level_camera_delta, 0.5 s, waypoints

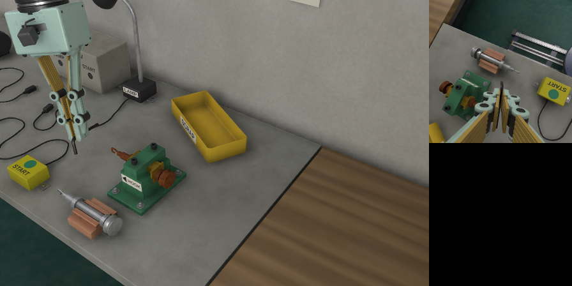R -273 536 714, 13 96 -25, -94 20 28, 4. Camera 1482, 1 62 78, 100 -1 0

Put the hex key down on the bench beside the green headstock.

R495586498499504500497
